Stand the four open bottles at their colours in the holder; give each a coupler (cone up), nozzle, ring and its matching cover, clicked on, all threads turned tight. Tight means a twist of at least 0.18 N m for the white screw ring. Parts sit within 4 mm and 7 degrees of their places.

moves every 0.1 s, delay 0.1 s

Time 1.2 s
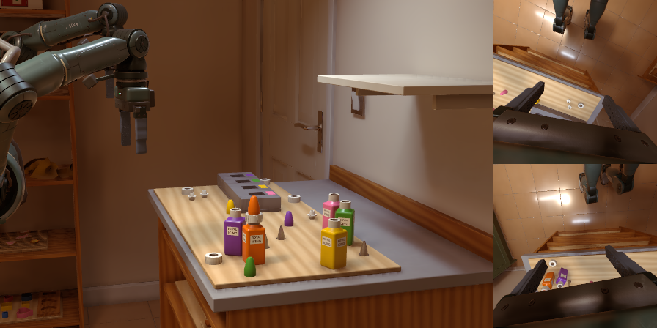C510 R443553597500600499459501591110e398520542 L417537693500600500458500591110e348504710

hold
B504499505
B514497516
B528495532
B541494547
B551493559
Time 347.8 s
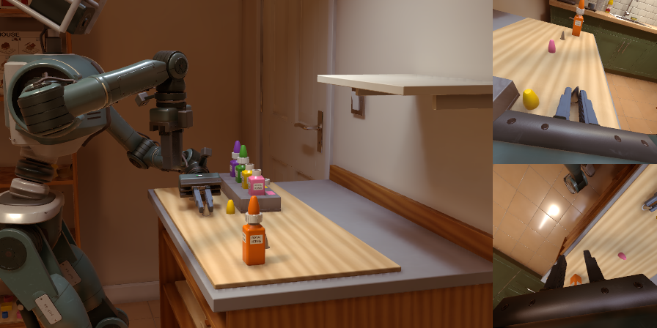C510 R463565606500600500538500592033e411529555 L477607669521543412403501477015e422586778

L500503500
L500500500
hold
hold
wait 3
L500500500500500500521
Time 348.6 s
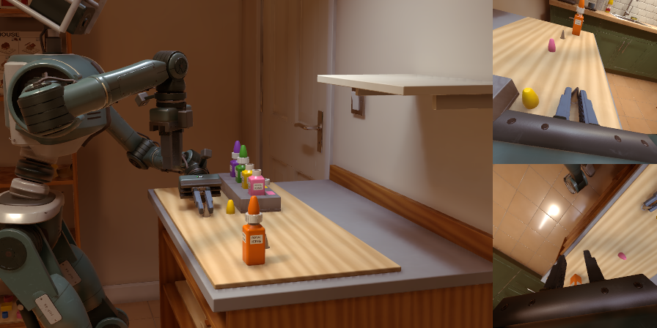C510 R463565606500600500538500592033e411529555 L477607669521543412403500478015e421587778

hold
hold
hold
hold
hold
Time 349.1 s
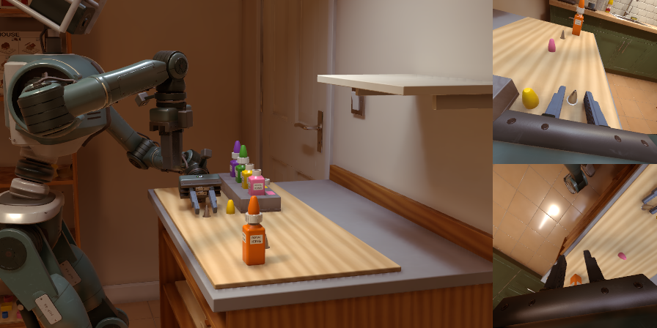C510 R463565606500600500538500592033e411529555 L477607669521543412403501478036e421587777

L500486500500500500504
L500474502501500501500
L499476510506503501500
L497489518511506502500
L497496523514507503500
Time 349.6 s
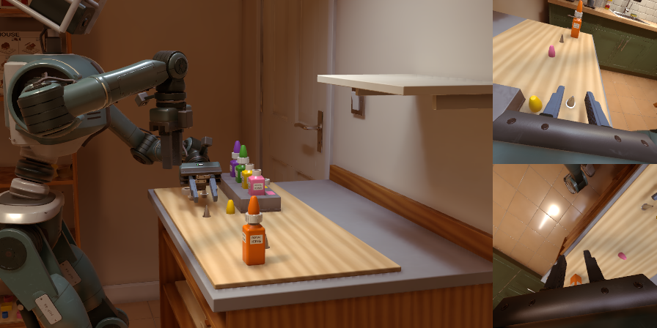C510 R462565606500600500538500592033e411529555 L477599672518548414402501480040e424583779

L497501524515507503500
L497502524515508502500
L497502524514508502500
L497502525514507502500
L497502525515507501500
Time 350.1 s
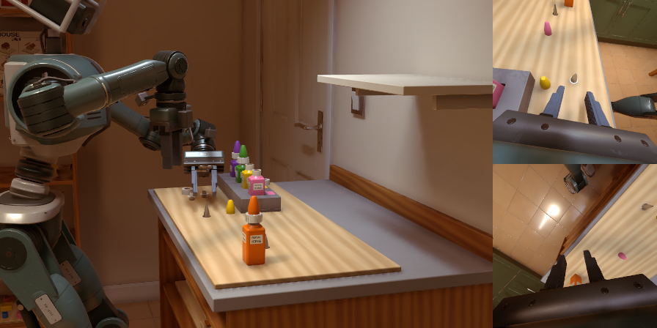C510 R463565606500600500538500592033e411529555 L475600685504569428400500494040e430573785

L497502525515508500500
L497502524515508500500
L498501525515507500500
L498501525515507499500
L498501525515507499500
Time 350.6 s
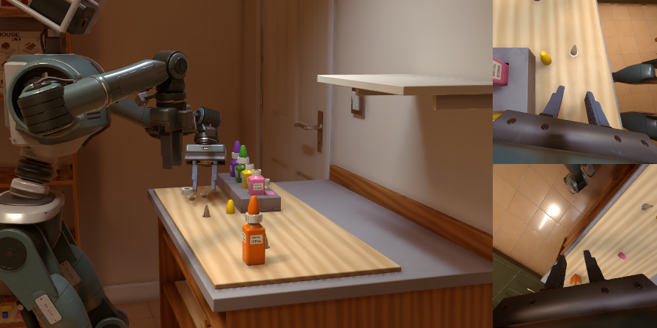C510 R463565606500600500538500592033e411529555 L474600698496586450400500507040e434564787

L498500525515507499500
L498500525514507498500
L499500526515508497500
L499501526515507497500
L499500525514507497500
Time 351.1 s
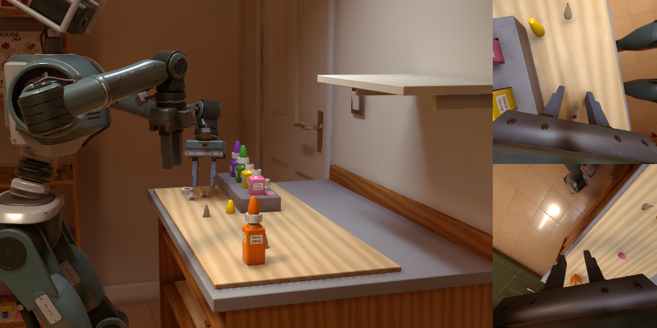C510 R463565606500600500538500592033e411529555 L473601712495597475402500521040e437557789

L499500526514507497500
L499501524514507497500
L500506519511505497500
L500510513507503498500
L500507506503502499500
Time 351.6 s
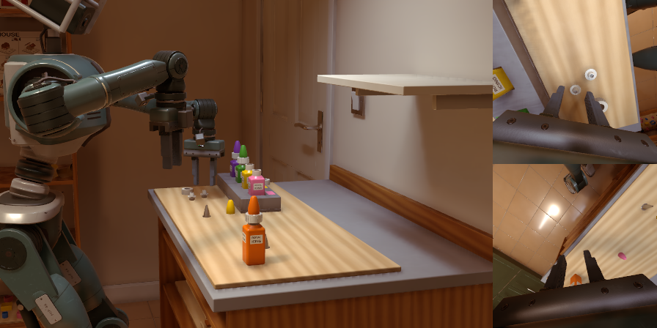C510 R463565606500600500538500592033e411529555 L473602724499600498405500532040e438552790

hold
hold
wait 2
L500506499
L500512499
L500513499
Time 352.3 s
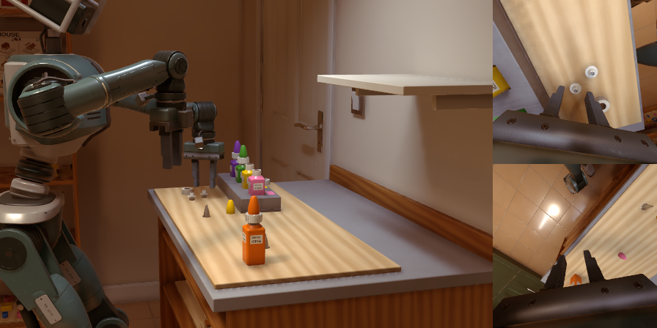C510 R463565606500600500538500592033e411529555 L473604724500600500406500533040e437553790

L500511500501500500480
L500507500
L500503500
hold
hold
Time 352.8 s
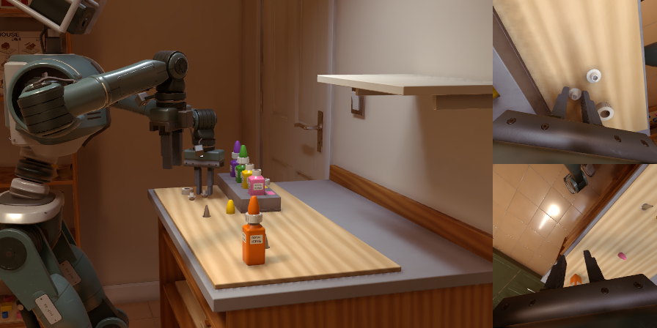C510 R463565606500600500538500592033e411529555 L473609724500600500406500533023e437555790

hold
L500500500500500500495
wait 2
L502490499
L506478498
L516470495
L525467492
L531466490
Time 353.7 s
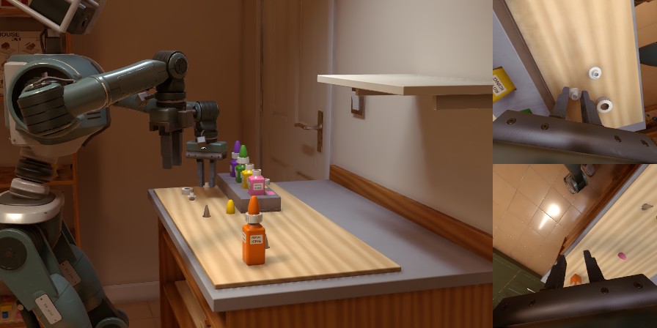C510 R462565606500600500538500592033e411529555 L476601723500600500406500533023e440551788

L532467490
L533467490
L533467490
L535472489
L536480489
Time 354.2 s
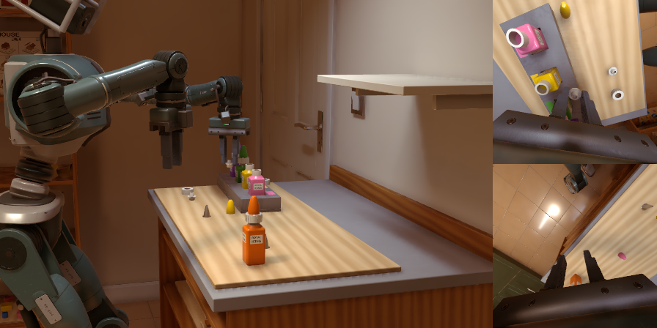C510 R463565606500600500538500592033e411529555 L493584718500600501406499533023e449541776

L528494492
L516505496
L507507498
L503503499499500500500
hold
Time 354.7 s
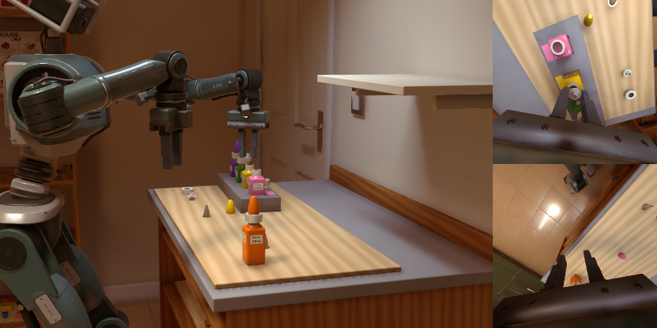C510 R463565606500600500538500592033e411529555 L505580714500600501406500533023e454537766

hold
hold
L500502501
L501503502
L501505502
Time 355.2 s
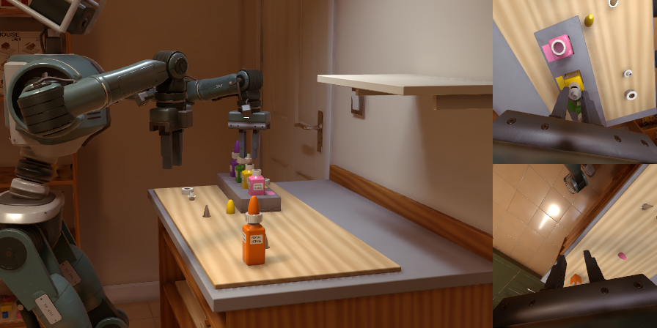C510 R463565606500600500538500592033e411529555 L506581714500600500406500533023e453537766

L501506501
L501506501
L500506500
L500506500
L500506500
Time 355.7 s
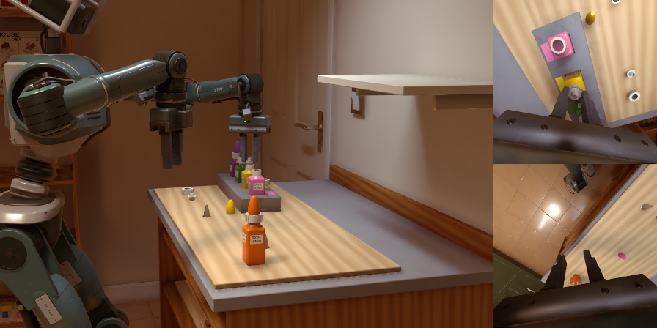C510 R462565606500600500538500592033e411529555 L506584715500600500406500533023e453539767

L500504500
L500502500
hold
hold
L500501501500500500513
hold
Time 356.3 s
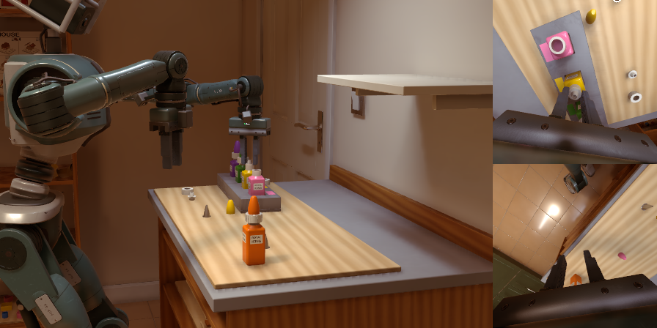C510 R462565606500600500538500592033e411529555 L506585715500600500406500533023e453539767

hold
hold
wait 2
L500488500
L496477500500501500504
L483474500500505500500
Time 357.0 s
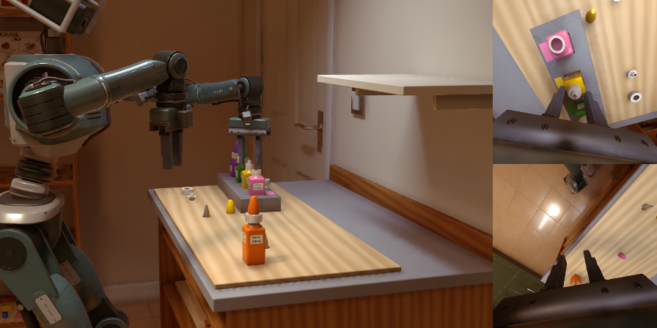C510 R463565606500600500538500592033e411529555 L506585715500600500406500533036e453539767

L468480501500509500500e493486522
L459494502500511500500
L455510502500512500500
L457523502500511500500
L459528502500511500500
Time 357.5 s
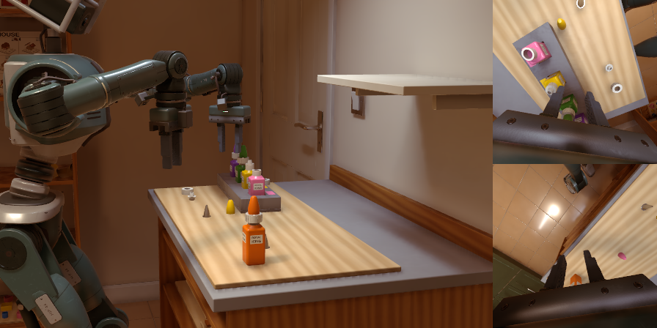C510 R462565606500600500538500592033e411529555 L490577716500600500412500547040e449536777

L461530501500511501500
L462532501501510501500
L466534501500509501500
L471535501500508500500
L482530501
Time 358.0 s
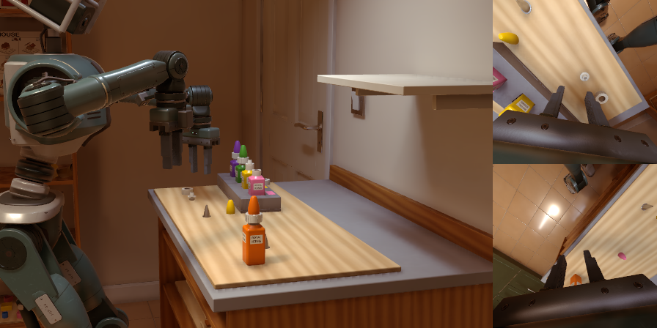C510 R463565606500600500538500592033e411529555 L469594717500600500422500563040e443545786

L492524501500502500500
L499513500
L500504500
hold
hold
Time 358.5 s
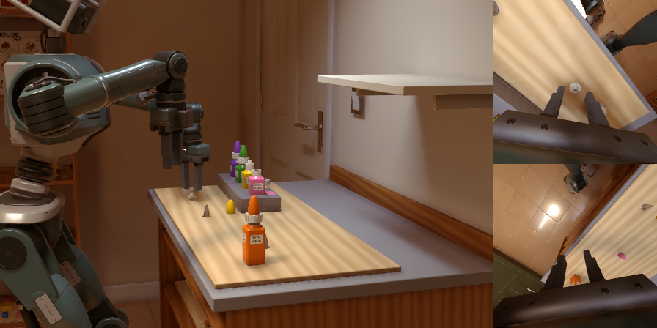C510 R463565606500600500538500592033e411529555 L464604717500600500426500567040e440550788

hold
L501507500
L501513500
L500514500
L499511500500500500480
L500506499
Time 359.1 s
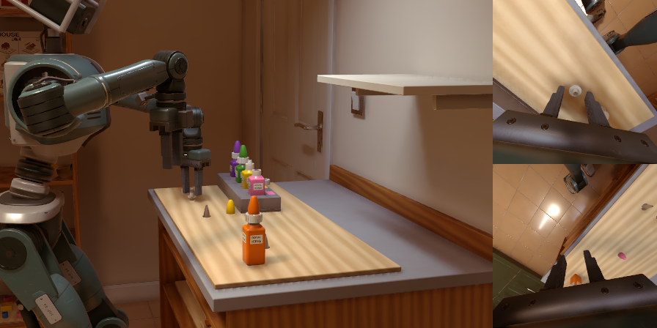C510 R463565606500600500538500592033e411529555 L464608717500600500425500567040e440552788

L500503499
L500501500
hold
hold
L500501500500500501495
hold
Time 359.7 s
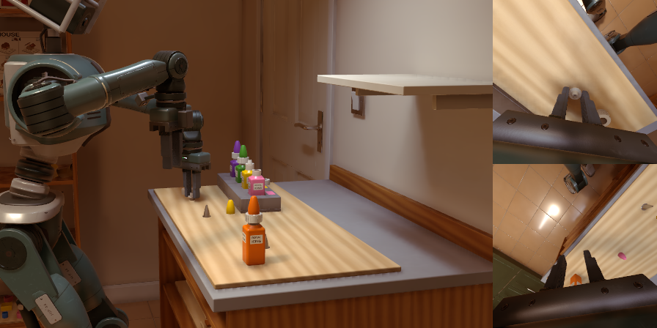C510 R463565606500600500538500592033e411529555 L464609717500600500425500567023e440552788

hold
L503490499
L508479496
L521472489
L531473484
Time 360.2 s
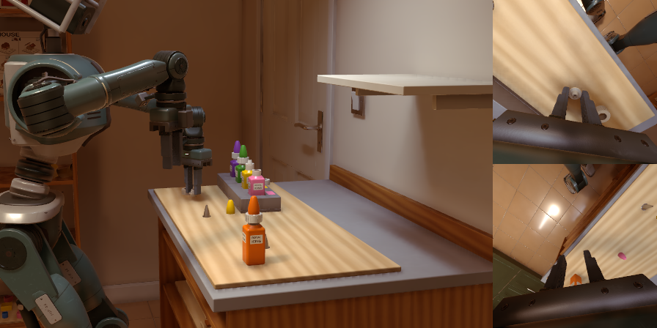C510 R463565606500600500538500592033e411529555 L466605716500600500425500567023e441550787

L538473481
L539474481
L539474481
L538475481
L539475480
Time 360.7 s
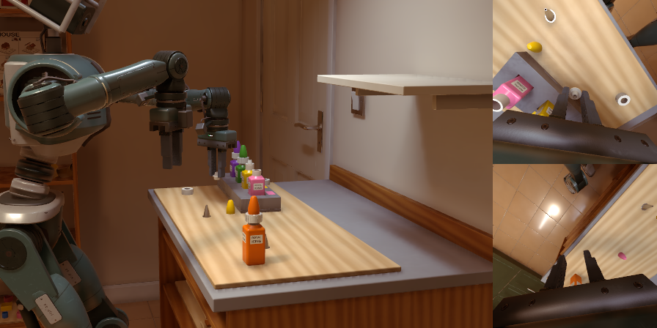C510 R463565606500600500538500592033e411529555 L485591707499600500425499567023e451542773

L539476481
L540478481
L538483482
L529495486
L518506491
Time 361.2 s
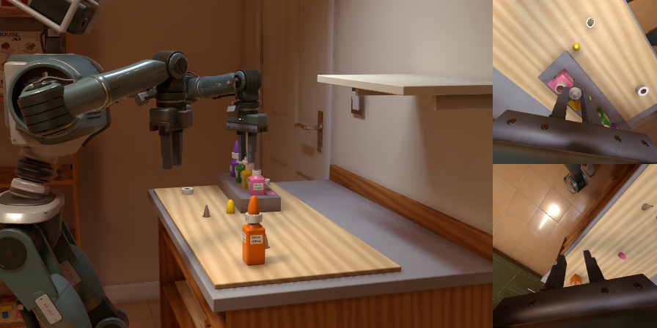C510 R463565606500600500538500592033e411529555 L506579696499600500425499566023e457533752

L508507497
hold
hold
hold
hold
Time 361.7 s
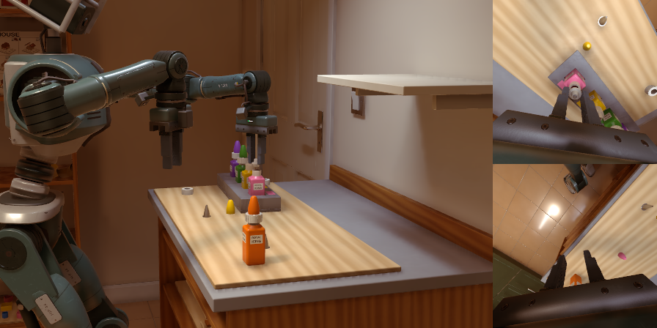C510 R463565606500600500538500592033e411529555 L511580694500600500425500566023e457533746

L501501500
L501503501
L501505501
L501505501
L500505500
L500506500
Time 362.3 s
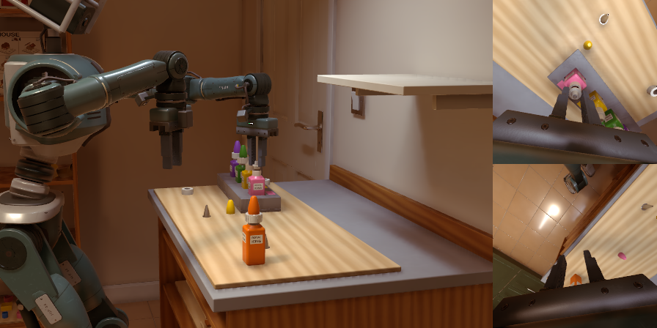C510 R463565606500600500538500592033e411529555 L511582694500600500425500566023e457533746

L500506500
L500505500
L500504500
hold
hold
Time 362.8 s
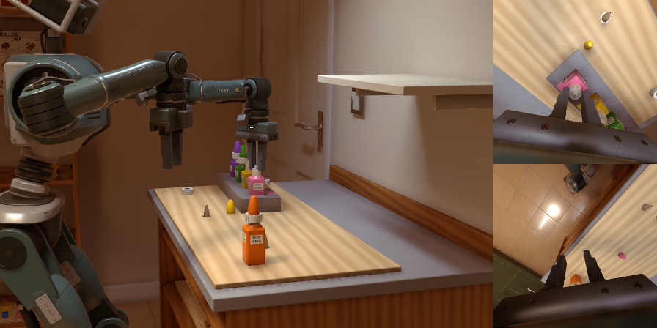C510 R462565606500600500538500592033e411529555 L511585694500600500425500566023e457535746

L500500500500500500513
hold
hold
hold
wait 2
L497490498500501500500
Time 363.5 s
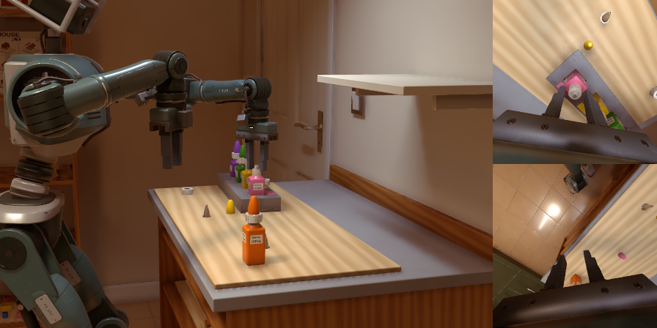C510 R463565606500600500538500592033e411529555 L511585694500600500425500566036e457535746

L491482494500503500500
L479487485500507500500
L469501477500511500500
L464514474500512500500
L464522475500512500500
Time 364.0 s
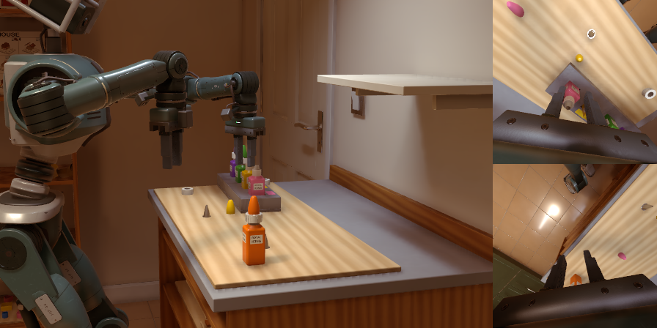C510 R463565606500600500538500592033e411529555 L501582687501600500434500575036e457534747

L466525476500512501500
L465526475500512501500
L466525475500511500500
L468524476500511500500
L477522483500508500500
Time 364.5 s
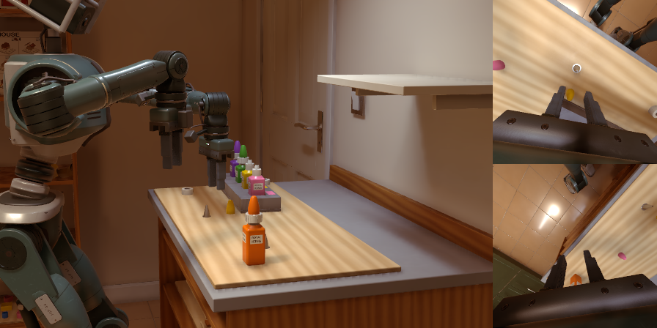C510 R463565606500600500538500592033e411529555 L482595674500600500451500587036e456541745

L488519491500504500500
L496512497
hold
hold
hold
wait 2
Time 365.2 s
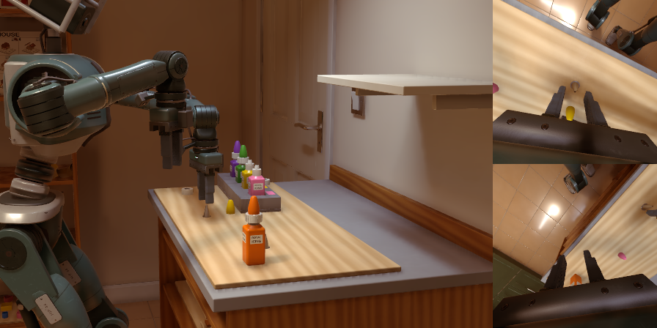C510 R463565606500600500538500592033e411529555 L477601671500600500456500590036e456546742

L501510501
L501520501
L501523501
L501517500
L500509500
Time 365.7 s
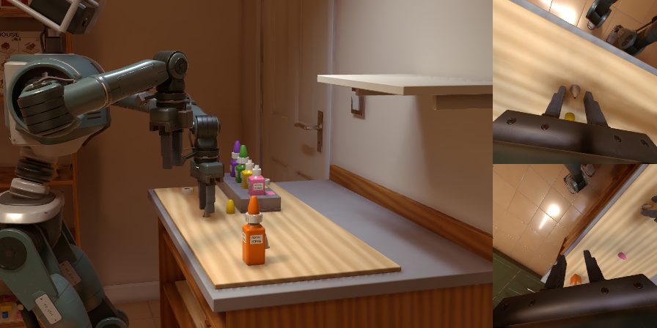C510 R463565606500600500538500592033e411529555 L478609671500600500456500590036e455548742

hold
hold
L500500500500500500476
hold
hold
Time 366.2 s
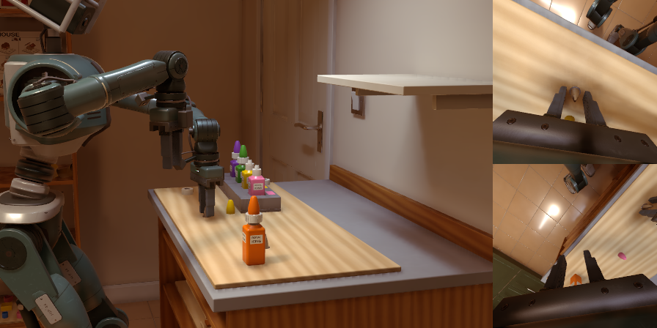C510 R463565606500600500538500592033e411529555 L478610671500600500456500590028e455550742

hold
hold
hold
L500500500500500500496
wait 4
L502489503
L506477509
L513471520e502489517
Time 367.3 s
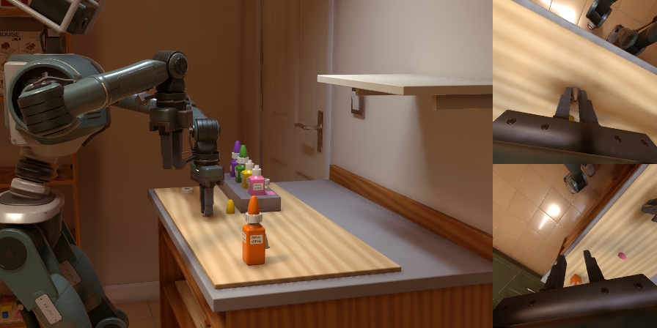C510 R463565606500600500538500592033e411529555 L478609671500600500456500590016e455549742

L520471531
L523471537
L524472537
L523473537
L524472537
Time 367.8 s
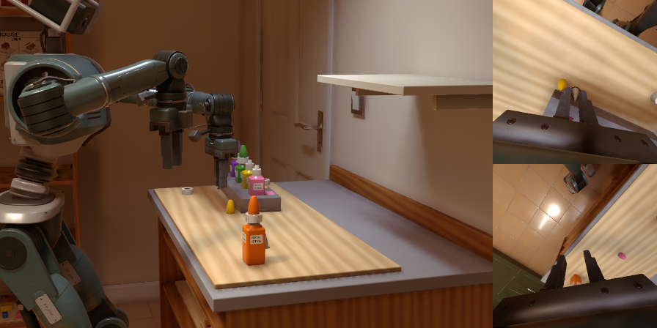C510 R463565606500600500538500592033e411529555 L488593687500600500456500590016e456541754

L524472537
L524473537
L524476538
L523481538500500500500
L518493529
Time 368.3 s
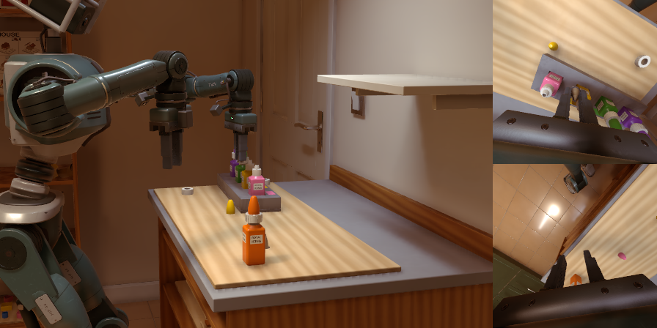C510 R463565606500600500538500592033e411529555 L501579706500600500456500590016e454533764

L512504518
L506507508
hold
hold
hold
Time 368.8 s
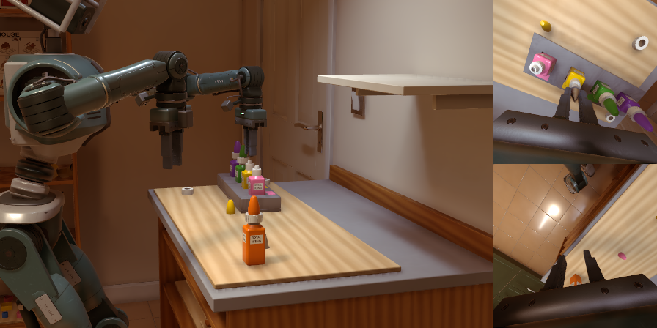C510 R463565606500600500538500592033e411529555 L507578715500600500456500590016e454532767

hold
L499501499
L499503499
L499504499
L499504500
L500505500
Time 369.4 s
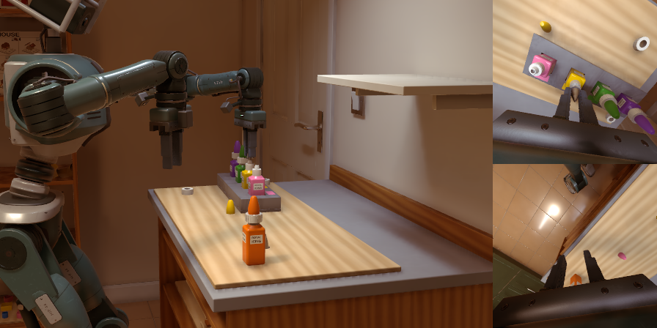C510 R463565606500600500538500592033e411529555 L506579715500600500456500590016e453533767

L500505500
L500505500
L500505500
L500505500
L500505500
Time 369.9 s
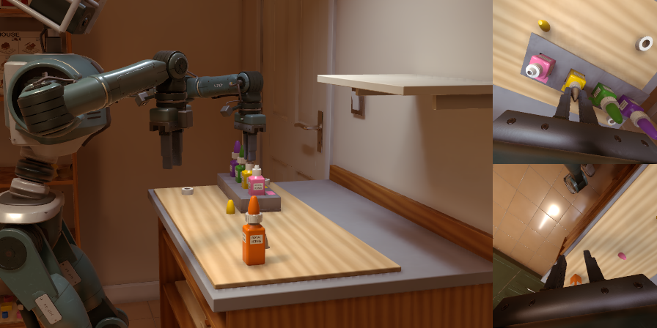C510 R463565606500600500538500592033e411529555 L506582715500600500456500590016e453534767

L500503500
hold
hold
L500501500500500500516
hold
hold
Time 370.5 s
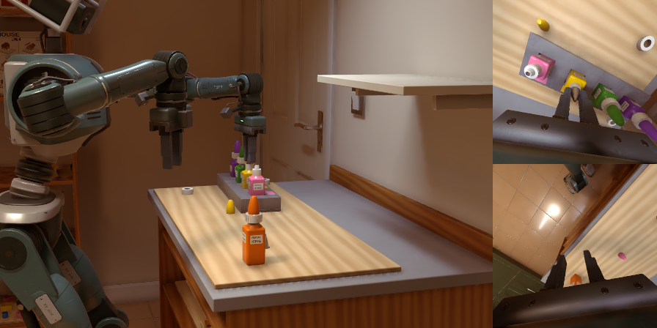C510 R463565606500600500538500592033e411529555 L506583715500600500456500590021e453535768

hold
hold
hold
R510506499500500500503 L500487500
R521513499500499500500 L500474501
R530520498 L497463503500501500500
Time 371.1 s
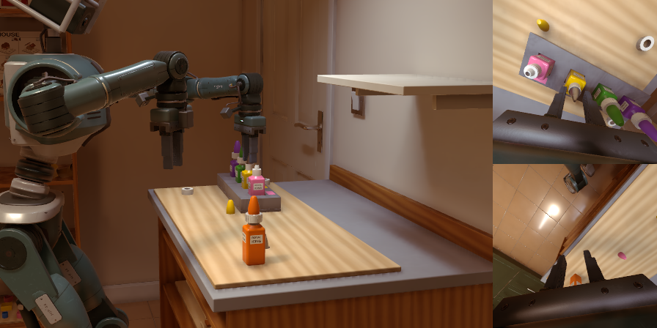C510 R464566606500600500538500592035e412529555 L506582715500600500456500590032e453534767

R537524498500499500500 L491460508
R540526498500499500500 L480471519500501500500e490484525
R542526498500499499500 L470486530500501500500e482488540
R542526498500498499500 L465495535
R542526498 L463497536500502501500
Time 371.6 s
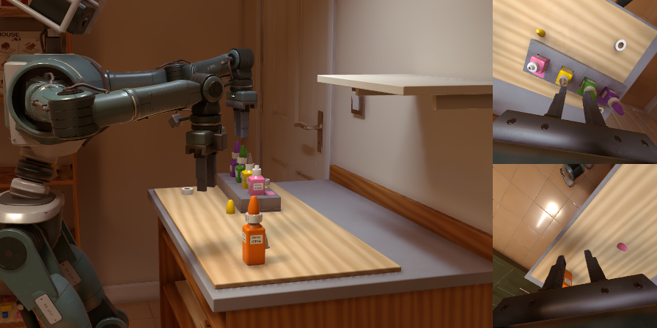C510 R483578605499600500536500593036e424532560 L499566723501600500458500591032e449525777

R542526497 L462498536500502501500
R542527497500499499500 L462499536500502501500
R541526497499498499500 L462498536
R538525498 L463498535501502500500
R527522499 L463498535
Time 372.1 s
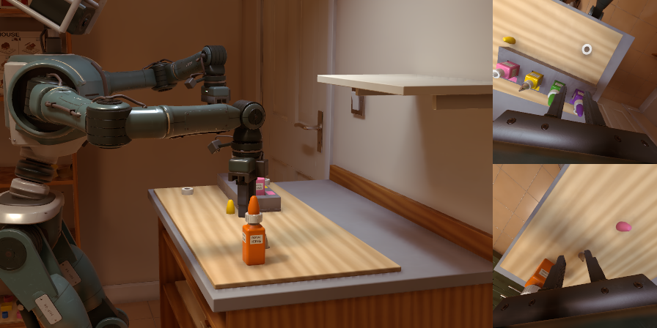C510 R505592603499600500534500594036e439538570 L479564742500600500460500592032e434527799

R514519499 L463499536500502501500
R505511499 L464503534
R502504500 L468508530500501501500
Re501496500 L480515519
L492519508
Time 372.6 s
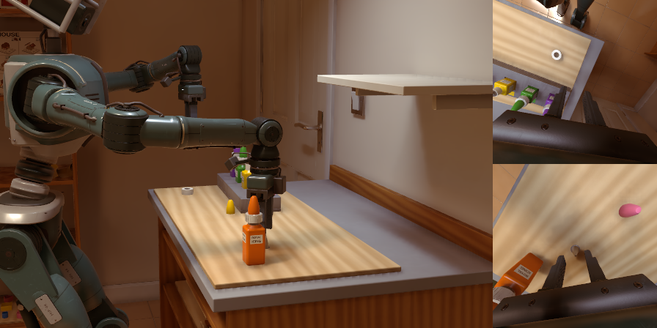C510 R513600602500600500533500594036e444541575 L460565759500600500463500593032e412529814

L499514502
hold
hold
hold
R500510501
